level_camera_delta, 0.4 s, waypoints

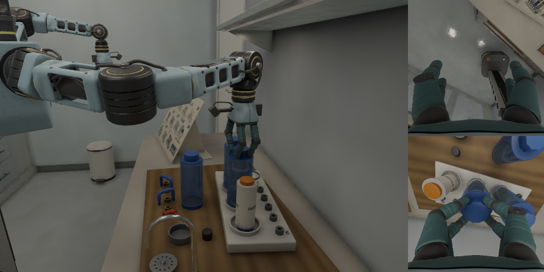R 99 258 658, 0 100 0, -30 0 95, 21, tips 19 -18 130, 19 19 130, -19 21 131, -19 -20 130. L -468 145 1261, 0 100 0, 67 0 -74, 112, tips 19 66 131, 19 -66 131, -19 -66 131, -19 66 131. Base. Camera 470, 0 32 95, 100 0 0

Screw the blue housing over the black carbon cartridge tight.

R502500500500625500485t499510497i500482493m500480492r500518493 L501500500 B500500500
